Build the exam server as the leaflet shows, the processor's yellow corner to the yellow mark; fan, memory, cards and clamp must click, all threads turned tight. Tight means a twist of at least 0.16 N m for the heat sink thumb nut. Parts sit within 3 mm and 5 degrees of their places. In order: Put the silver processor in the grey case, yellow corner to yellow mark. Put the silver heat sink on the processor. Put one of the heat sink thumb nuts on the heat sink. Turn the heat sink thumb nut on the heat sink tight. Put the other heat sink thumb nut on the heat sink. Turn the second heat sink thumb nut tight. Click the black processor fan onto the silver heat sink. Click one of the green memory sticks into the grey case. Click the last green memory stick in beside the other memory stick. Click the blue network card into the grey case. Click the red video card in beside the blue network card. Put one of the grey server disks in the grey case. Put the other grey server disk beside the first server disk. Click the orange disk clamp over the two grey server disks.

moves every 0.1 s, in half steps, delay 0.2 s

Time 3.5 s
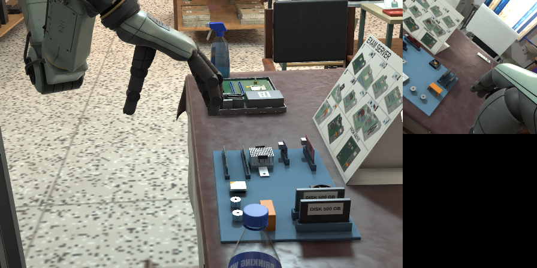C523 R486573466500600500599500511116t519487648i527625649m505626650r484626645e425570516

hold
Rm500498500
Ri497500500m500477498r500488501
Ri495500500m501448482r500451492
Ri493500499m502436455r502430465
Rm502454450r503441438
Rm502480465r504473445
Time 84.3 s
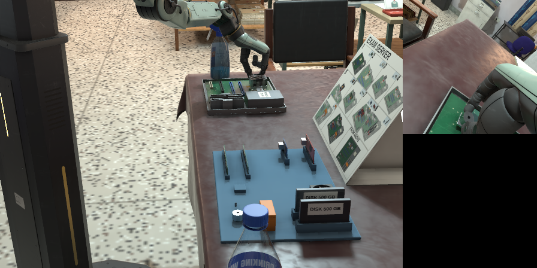C523 R545640719503600500600497505006t514538648i525571649m508554576r487551568e466561644

Rt498499500i496501500
Rt499499500
R498500499500498500500i499500500
R498500499500484500500t501498499i499502499
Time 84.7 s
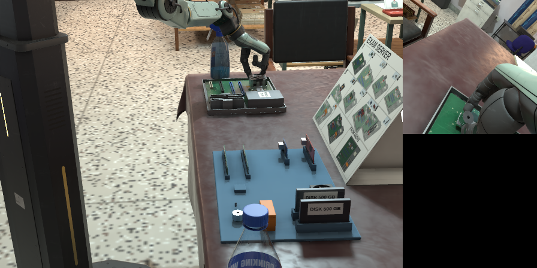C523 R545639719503600500600497504009t513536648i523573650m508554576r487551568e466561645

R500500500500470500500t503495500i498505499m500499504r500499503
R500500500502468501500t505495501i497507500m500498508r500498507
R500498500502468501500t504498501m500498509r500497508
R498500499500468500500t503500501i499502501m500498505r500498508
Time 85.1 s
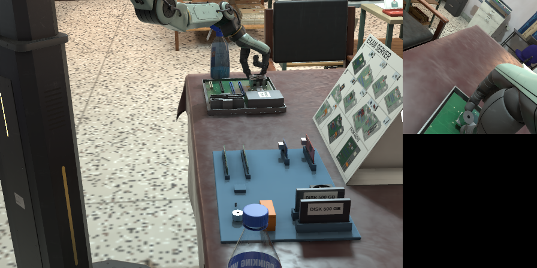C523 R545639719502600500598498522015t516532648i521578649m508553580r487550571e466564640

R500500500501470498500t502502500i500499500m500499504
R500500500503470499500m500500503r500500503
R500500500502468501500i500499500
R501500498500468500500m500501502r500500501
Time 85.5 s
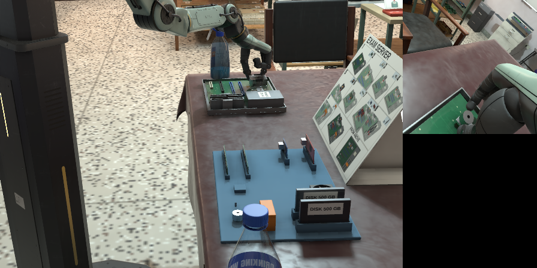C523 R545639719503600501589497545014t519532648i520580650m508551586r487548579e465567635

R503500499500470500500m500501502
R500500500502470501500
R500498500502470501500
R500498500500482500500
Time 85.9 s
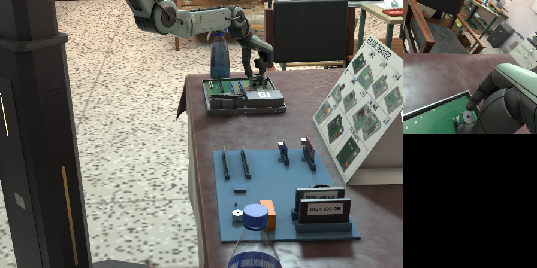C523 R545640719502600502576497565015t519533648i520580650m508552589r487548579e467568632

hold
hold
Ri500498500
R500502500t500504500i500495500
hold
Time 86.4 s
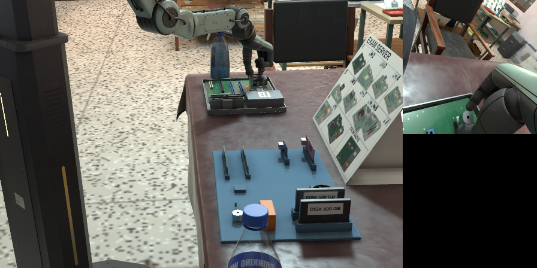C523 R545639719502600502571497571014t519533648i520579650m508552589r487548579e468568631

Rt500504500i500495500
Rt500498500i500495500
Rt500498500i500495500
Rt501507498i501493498
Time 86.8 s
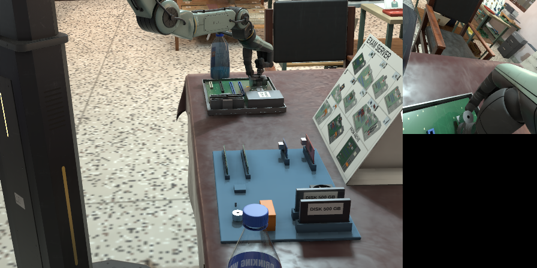C523 R545639719502600502571497571010t519534649i521574651m508552589r487548579e468568631

Rt503523494i504479492m500500497r500501497
Rt504537486i506466483m500500496r500500496
Rt505540483i508463480
Ri507462480m500500496r500500497
Rm500500496r500500497
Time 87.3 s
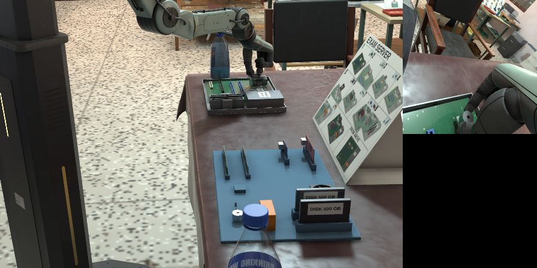C523 R545640719502600502571497571006t519537648i523571650m508552586r487548576e468568631

Rt506539483m500500496r500500497
Rm500500496r500501497
Rm500500496r500501497
hold
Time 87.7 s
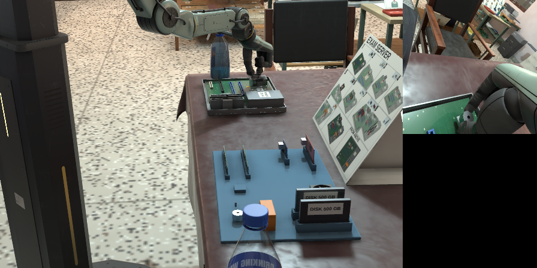C523 R545640719502600502571497571006t518537648i521571650m508552581r487548573e468568631

Ri508463481m500501497r500501497
hold
hold
R498498499500520500500t507539483m500501499r500502499
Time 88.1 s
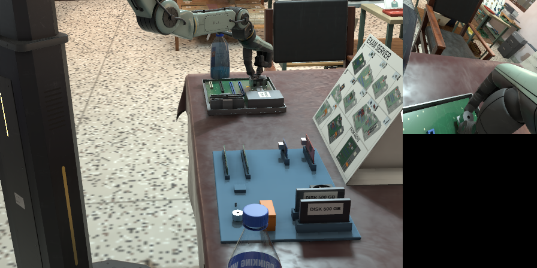C523 R545640719502600502571497571006t518537648i521571650m509553577r487550569e468568631

R498500499499540502500
R501498498500546500500
R499498497501548498500
R501498496500536500500
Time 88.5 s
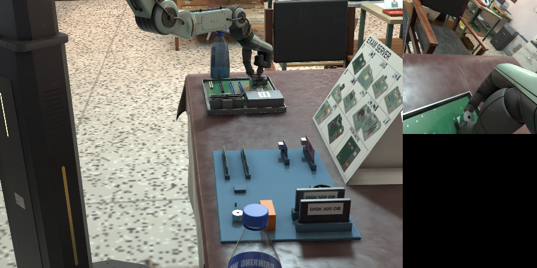C523 R545640719502600501583498556006t515537648i521571650m509554576r487552568e466567634

R502498497498516499500t513539483
R502498494
Rt515539483i507464482
hold
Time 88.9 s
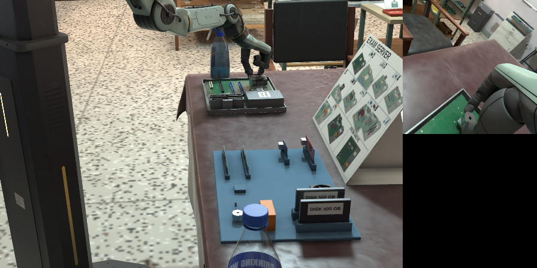C523 R545640720502600502592497538006t514538648i522571650m509554576r487552568e465567636

R502498494499512502500
R502498494499532502500
R502498494498532499500
R502498494498516499500
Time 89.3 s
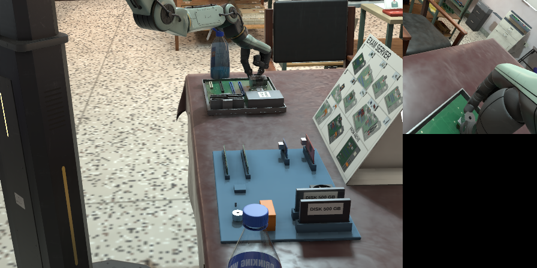C523 R545640720502600502595498532006t516538648i522571650m509554576r487552568e465565638

hold
Rt514539483
hold
R501498496500512500500
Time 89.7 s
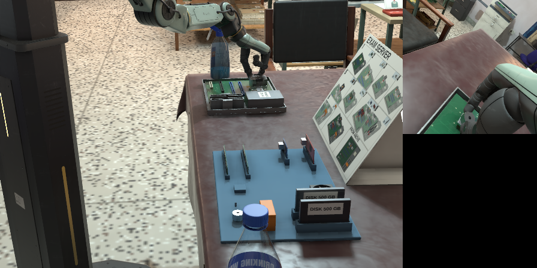C523 R545640719503600501598497521006t516538648i522571650m509554576r487552568e465564640

R501500496500532500500
R501500496497532501500
Rt515540482i506465482
hold
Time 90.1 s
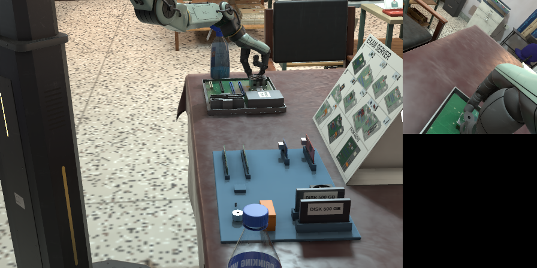C523 R545640719503600501600497507006t515538648i522571650m509554576r487552568e466561644

R499498494500502500500
hold
Rt516539484i505466483
Rt509519495i502483494
